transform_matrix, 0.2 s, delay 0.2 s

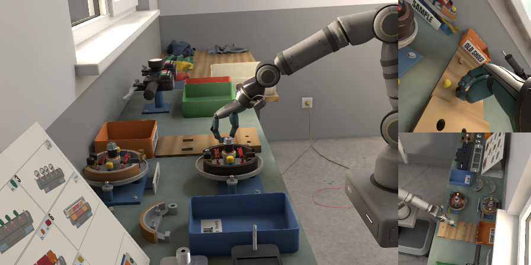R 518 -83 29, 6 -1 -100, 98 -20 6, 10, tips 12 28 104, 20 50 105, 5 52 105. Base. Camera 553 1070 463, 3 -94 -34, -100 -1 -5
matrix: 0.197 0.979 0.062 0.518 0.980 -0.197 -0.009 -0.083 0.004 0.063 -0.998 0.029; gripper: 0.010; thumb: 0.012 0.028 0.104; index: 0.020 0.050 0.105; middle: 0.005 0.052 0.105
base: 0.000 0.000 0.000

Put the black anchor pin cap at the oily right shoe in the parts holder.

matrix: 0.188 0.981 0.054 0.518 0.982 -0.188 -0.011 -0.082 0.000 0.055 -0.998 0.022; gripper: 0.000; thumb: 0.013 0.038 0.101; index: 0.019 0.046 0.104; middle: 0.005 0.046 0.102
